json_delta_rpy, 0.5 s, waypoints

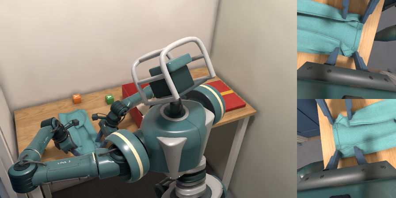R 366 127 18, 14 49 -86, 96 -27 0, 45. L 398 233 19, -10 -39 -92, -96 28 -1, 47. Base. Camera -490 607 1033, 58 -54 -61, -67 -74 2

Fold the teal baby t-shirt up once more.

{"right": {"position": {"x": 3.1, "y": -0.8, "z": -3.0}, "rotation": {"roll": -0.3, "pitch": 0.2, "yaw": 0.0}, "grip": 0.27}, "left": {"position": {"x": 3.0, "y": 0.1, "z": -2.2}, "rotation": {"roll": -0.1, "pitch": -0.1, "yaw": 0.0}, "grip": 0.26}, "base": {"forward": -0.1, "left": -0.1, "turn_left": 0.0}}
